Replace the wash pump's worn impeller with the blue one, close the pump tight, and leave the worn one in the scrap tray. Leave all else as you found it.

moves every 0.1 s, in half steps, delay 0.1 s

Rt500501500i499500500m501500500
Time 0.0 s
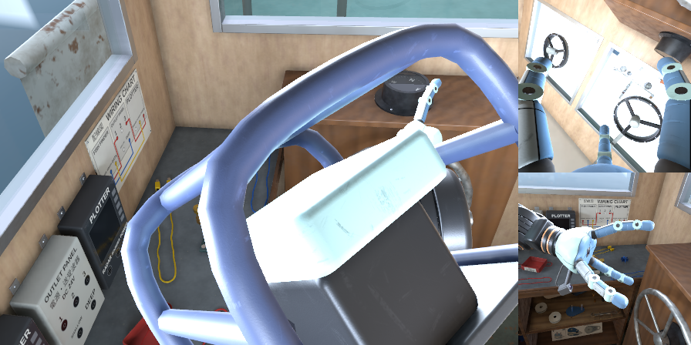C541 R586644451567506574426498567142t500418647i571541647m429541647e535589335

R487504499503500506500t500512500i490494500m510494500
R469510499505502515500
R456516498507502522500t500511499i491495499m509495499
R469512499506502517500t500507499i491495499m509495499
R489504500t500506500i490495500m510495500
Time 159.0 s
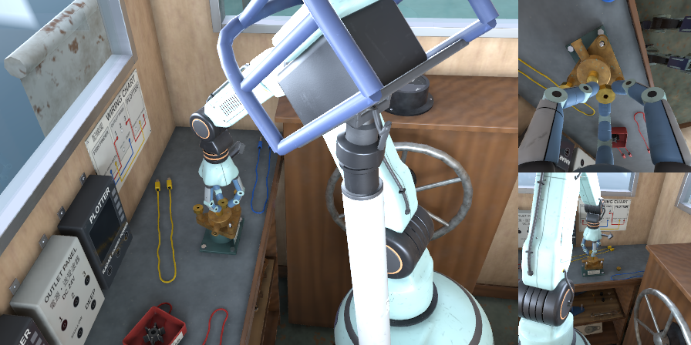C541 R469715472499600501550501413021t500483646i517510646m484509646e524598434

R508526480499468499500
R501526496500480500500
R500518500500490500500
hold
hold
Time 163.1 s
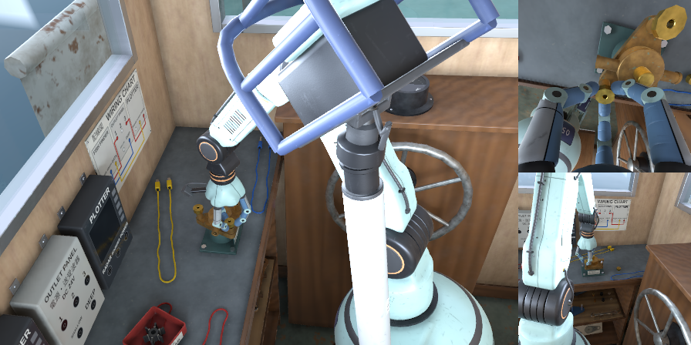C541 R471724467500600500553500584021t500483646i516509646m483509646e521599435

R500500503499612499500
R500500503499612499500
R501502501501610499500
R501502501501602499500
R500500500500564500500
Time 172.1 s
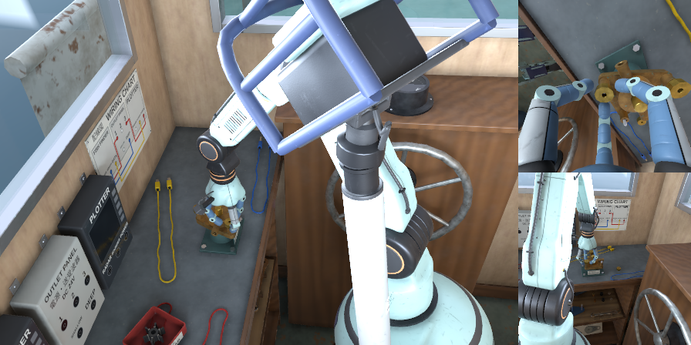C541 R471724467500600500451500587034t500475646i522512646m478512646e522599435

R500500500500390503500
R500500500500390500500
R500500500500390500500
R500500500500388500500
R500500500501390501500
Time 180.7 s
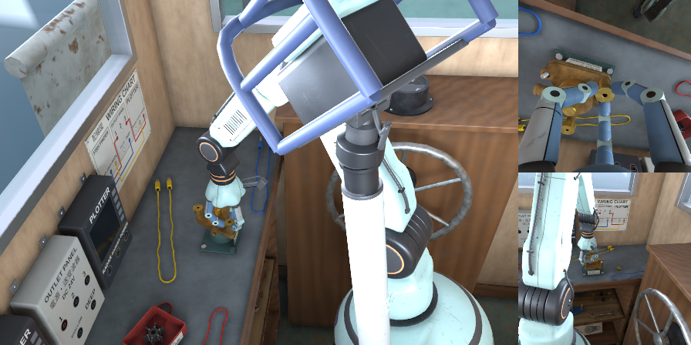C541 R471725467500600500463500407019t500482645i515509646m485508645e521599435

R500498500500542500500
R500498500500578500500
R500498500500594500500m528485480
R500498500500598500500
R500498500500598500500
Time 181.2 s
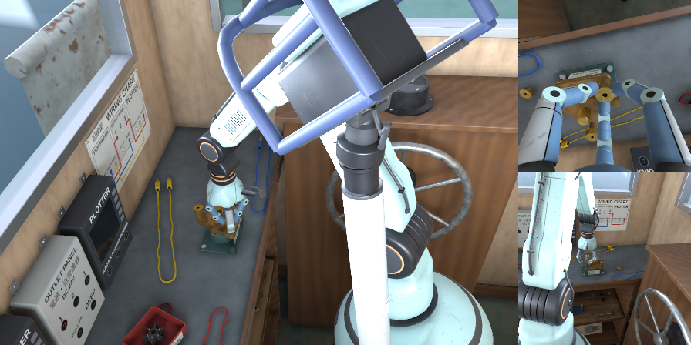C541 R471725467500600500419500442019t500482645i515509646m485508645e521599435

R500498500500598500500
R500498500499598499500
R499498499499598499500
R499498499500598500500
R499498499500596500500
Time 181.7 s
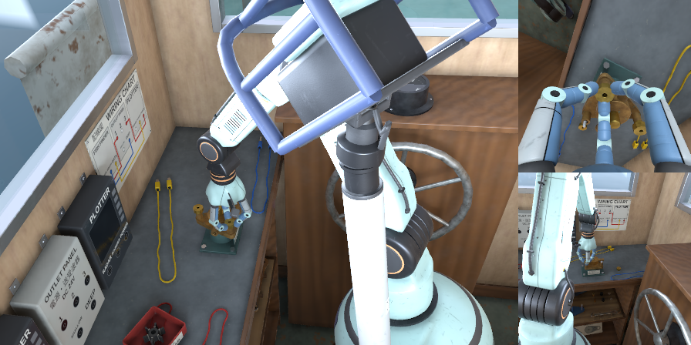C541 R471725467500600500404500529019t500482645i515509645m485508645e521599435

R499498499500598500500
R499498499500596500500i471483478m529486479
R499498499500580500500
R497498500499564499500
R497498500500556500500
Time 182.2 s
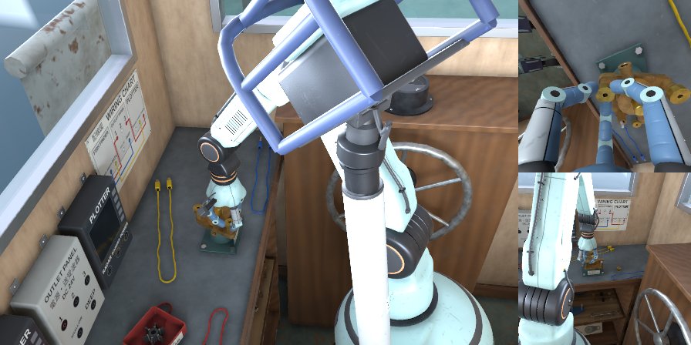C541 R472725467500600500457500590019t500482645i517507645m487511645e522599435

R497498500500552500500i468487478m526481480
R500496500500538500500i468490479m525479480
R500496500500526500500t500519490i470494482m521478483
R500498500500520500500t500520488i468495480m521476481
R499498501500518500500t500521488i466495479m522475480
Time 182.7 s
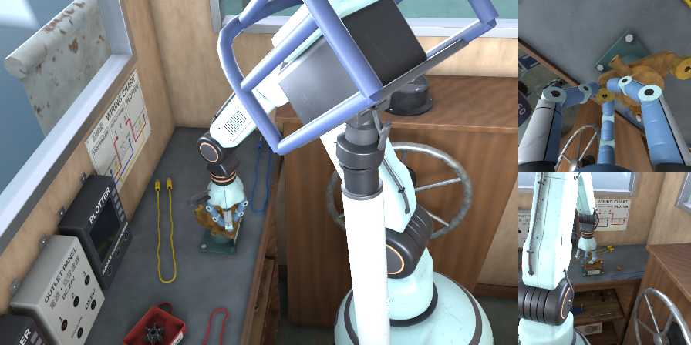C541 R471725467500600500492500600019t500483645i517503645m489514645e521599435

R500496500500518500500m522474480
R500496500500518500500i466496479m522474479
R500500500500494500500m521473479
R500500500500486500500t501522488i465497479m521472479
hold
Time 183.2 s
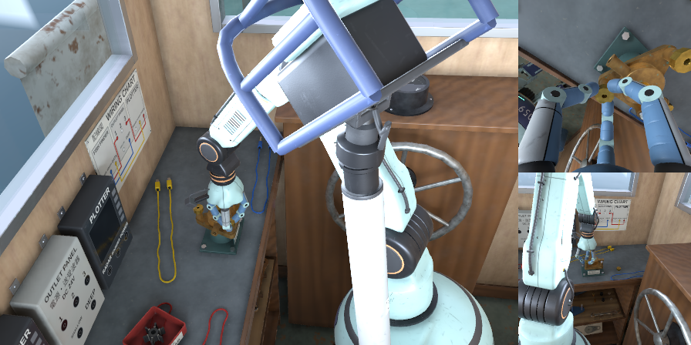C541 R471725467500600500498500600018t500483645i516504645m487512645e521599435

hold
Rt501522488i466497479m522472479
Rt500511495i481497491m514486491
R503500500500500500500t500501500i500499500m501500500
Rt500498500i502501500m499501500
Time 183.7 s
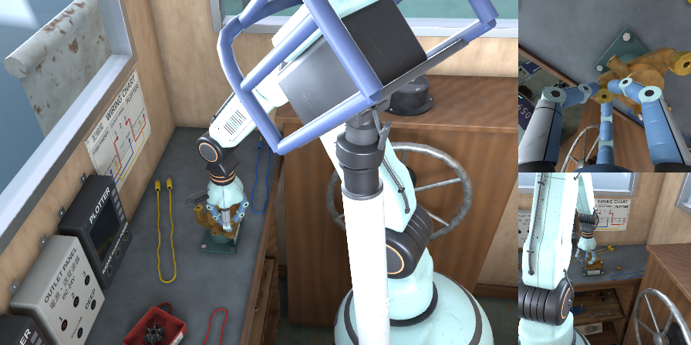C541 R471725467500600500497500600019t500483645i516504645m486512646e521599435

Rt500496500i503502500m497502500
R500492500500496500500t500492500i506506500m492502500
R500474500500486500500t500490500i507509500m490502500
R500460503500478500500t500494501i506508501m492500501
R499456510500470500500i503505501
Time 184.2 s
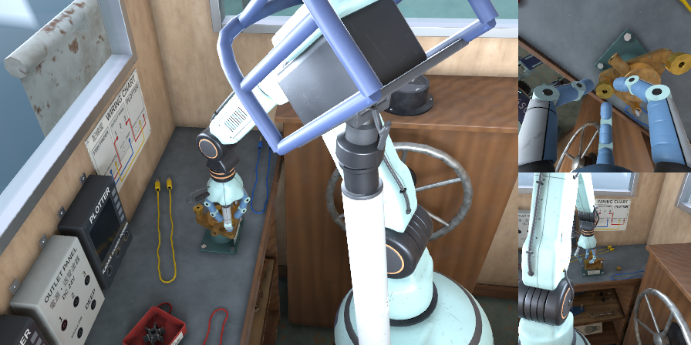C541 R471721467500600500490500599037t500473646i524511646m478515646e523598434

R500464533499462501500i500502501
R501480566499454501500
R502494592500446500500
R502500605500442500500
R503502609501440501500
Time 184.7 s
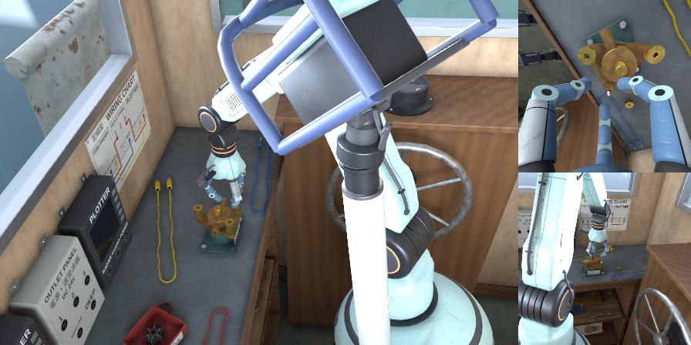C541 R472715482500600499450501587041t500472646i525514647m475514647e524598437

R505502610501438501500
R505510607501434501500
R503528603503428500500
R504552588504422501500
R503576559503424503500
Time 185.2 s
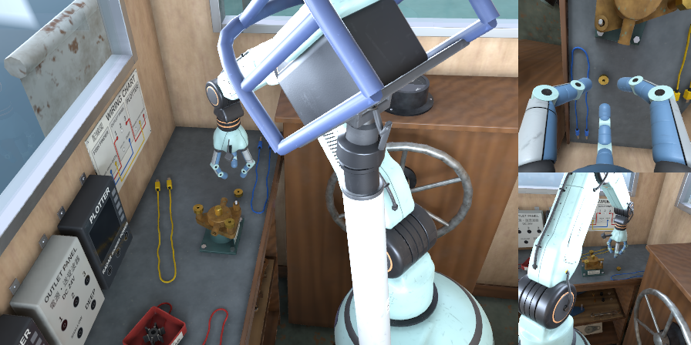C541 R473719511500600499409501541041t500472646i525514647m475514647e518608453

R501580531501436501500t500499500
R499564513503456500500
R499540501503476500500
R500516497501490501500
R501504499
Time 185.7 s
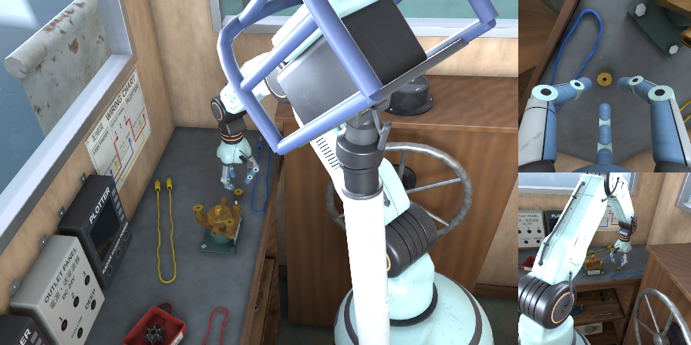C541 R473735517500600500400500499041t500471646i525514647m475514647e513618463

R500500500500500500500
hold
hold
R501514499
R503530500
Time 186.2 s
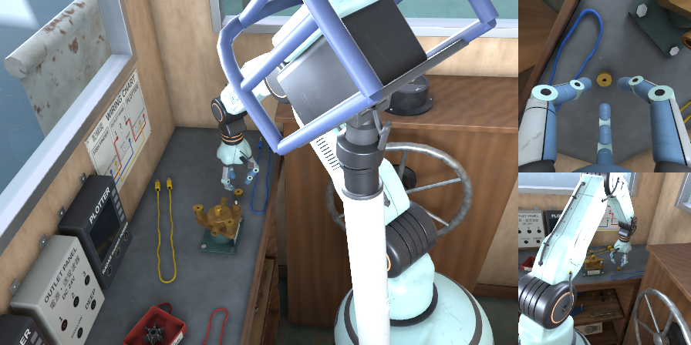C541 R473735517500600500400500499041t500471646i525514647m475514647e513618463

R501538501
R501538501t500503500i497499500m503498500
R500534500t500503499i495497498m504497498
R500528500t500504500i496498500m504498500
R500516500t500506500i496498500m504498500
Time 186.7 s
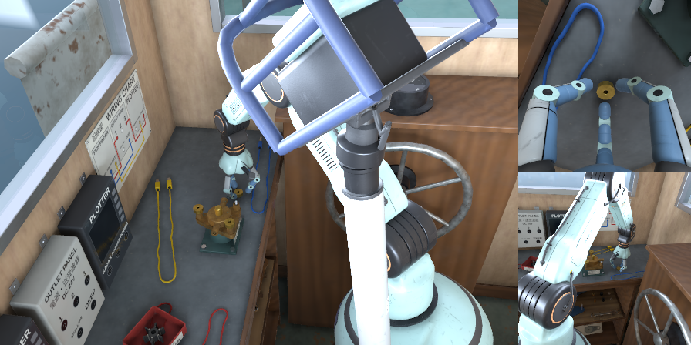C541 R474745517500600500400500499035t500474646i522513646m478513646e511622466

Rt500502499i497498499m503498499
Rt500503500i497498500m503498500
Rt500504501i497498501m503498501
Rt500502501m502499501
Rt500504500i496498500m503498500
Rt500501499i497498498
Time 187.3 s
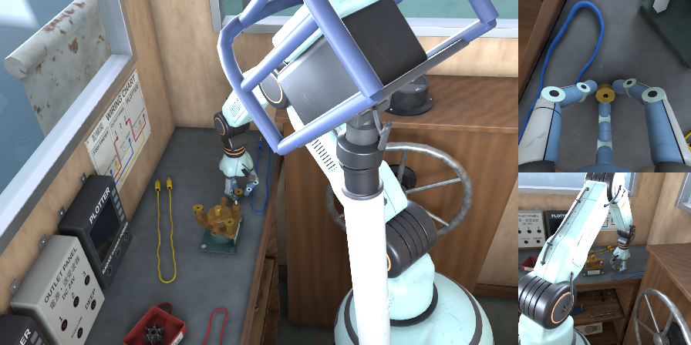C541 R474746517500600500400500499025t500480647i518510647m482510647e510623467

Rt500505498i493496496m507496497
Rt500505498i492496496m508496496
Rm508496496
Rt500505498
hold
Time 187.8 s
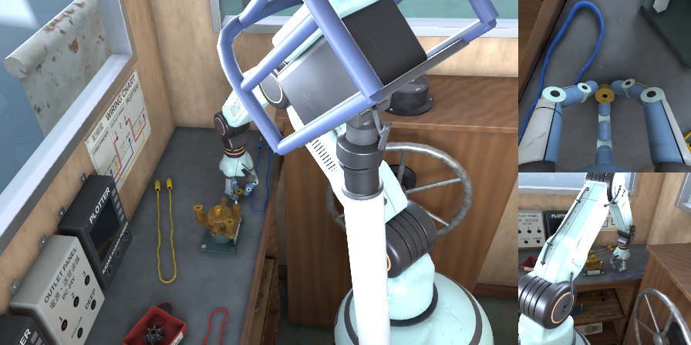C541 R474746517500600500400500499022t500481646i516509646m483509646e510623467

hold
R500484500500486500500
R500464500500468500500
R500440500500446500500
R499422499500428500500
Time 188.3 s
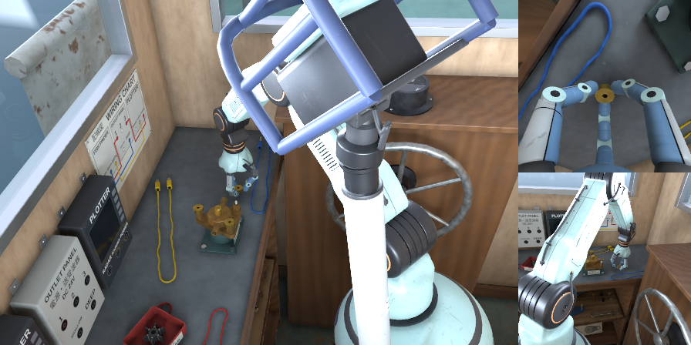C541 R474741517500600500402500482022t500481646i516509646m484509646e511622466

R498410496501416501500t500506497i492496496m509496496
R500410489501408501500t500507497i491495496m510495495
R502422472500404500500i490495496
R501440455500404500500i490495495
R503462435500404500500
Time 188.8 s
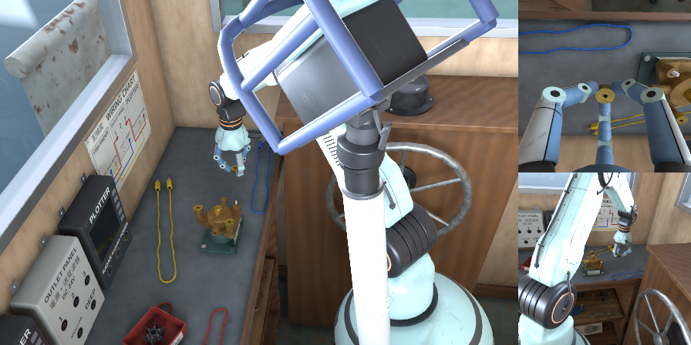C541 R474719513500600500446500416021t500482646i516509646m484509646e517611457

R504480419500406500500m510495495
R502490409500408500500
R503498408500412500500
R504510430500426500500
R503518459499442501500
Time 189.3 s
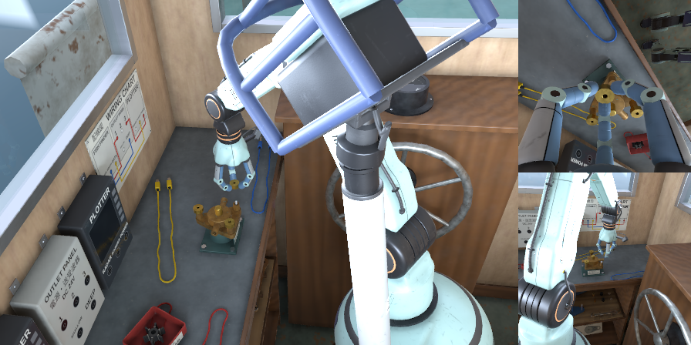C541 R474715491500600501528501404021t500482646i516509646m484509646e523601443

R501524482497460500500
R500526494499472499500
R500516500500484500500
hold
hold
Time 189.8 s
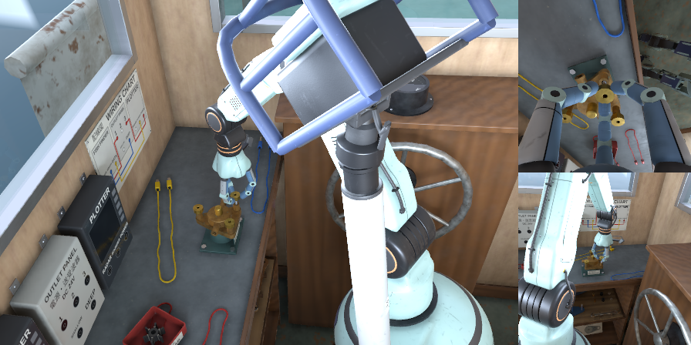C541 R475720487500600500555500416021t500482646i516509646m484509646e522601442

R500500500
hold
R499504501
R499508504
R500508503t500507497i490496496
R501508501
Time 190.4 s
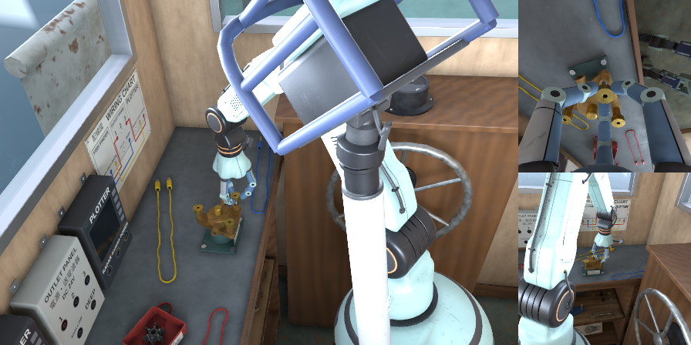C541 R474721487500600500555500416021t500482646i516509646m484509646e521602443

R500510500
R500510500
R500510500
R500510500
hold
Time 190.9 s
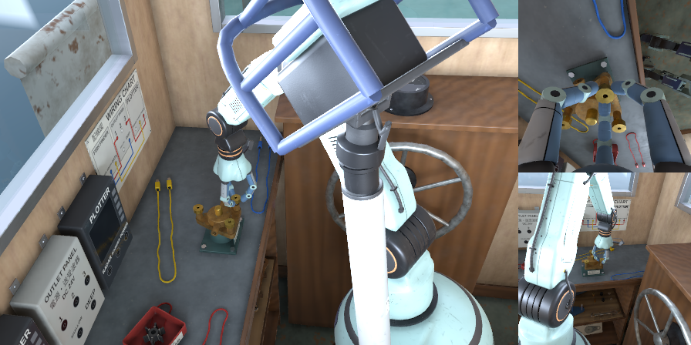C541 R475724488500600500555500416021t500482646i516509646m484509646e520602444

hold
R500502500500546500500
R500502500499592499500
R501502499499610499500m511493495
R501502499499612499500
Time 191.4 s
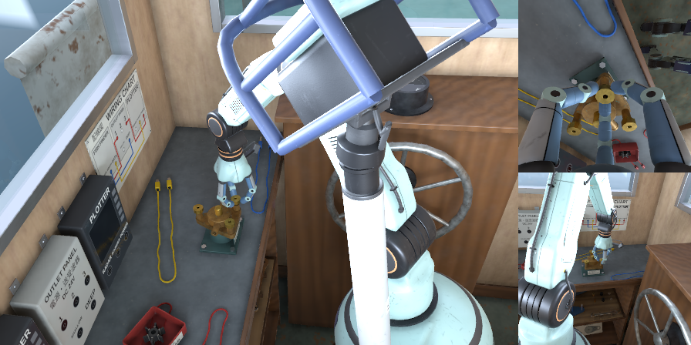C541 R475724487500600500525500403021t500482646i516509646m484510646e520603444

R501502499500612497500
R501502499500614497500
R501502499500612500500
R500502500500610500500i489498496
R499502499499612499500
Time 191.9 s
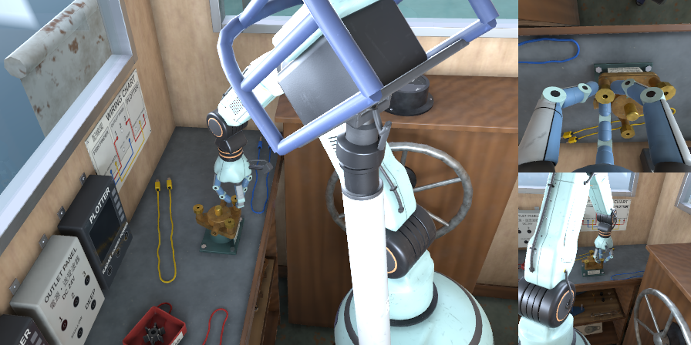C541 R475724487500600500429500430021t500482646i516509646m484510646e520602444

R499502499499612499500
R499502499499612499500
R499502499499612499500
R499502499499612499500
R499502499499612499500
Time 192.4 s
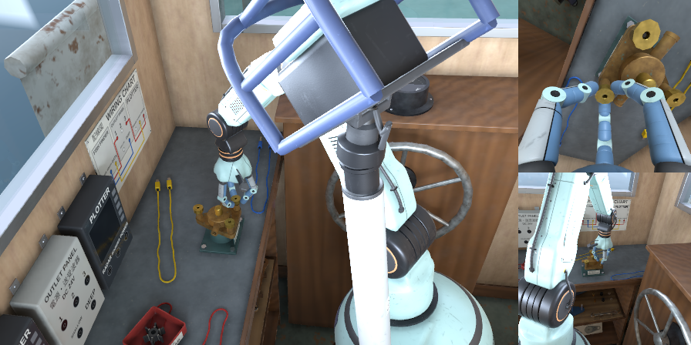C541 R475724487500600500404500526021t500482646i516509646m484509646e520603444

R497502500499612499500
R497502500500612497500
R497502500501612499500
R497502500500612500500
R499502501500610500500
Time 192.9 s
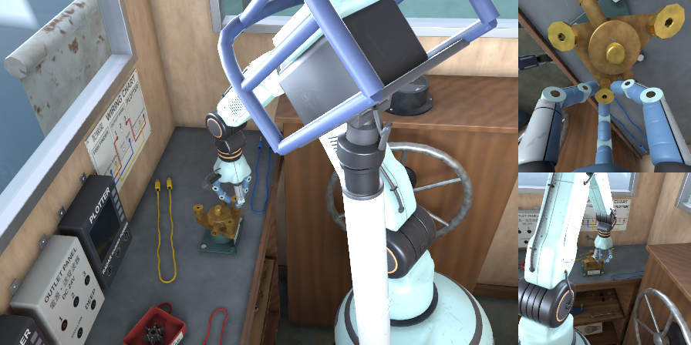C541 R474724487500600500475500597021t500482646i516509646m484509646e520603444

R499502501499612499500
R499502501499610499500
R499502501500612500500
R499502501500612500500
R499502501500612500500
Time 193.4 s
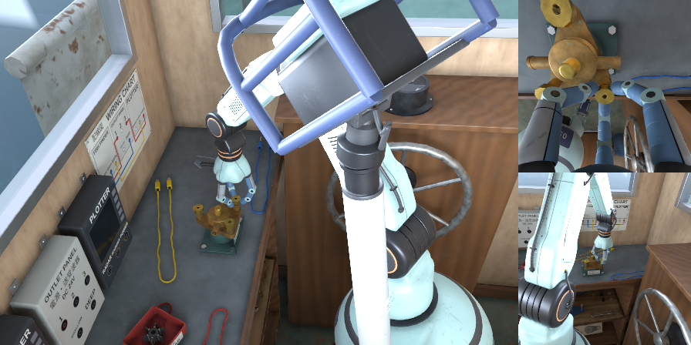C541 R474724487500600500570500571021t500482646i515509646m483509646e520603444

R500502503499612499500
R500502503499610499500
R500502500499610499500
R500502500501604499500
R500502500501564499500
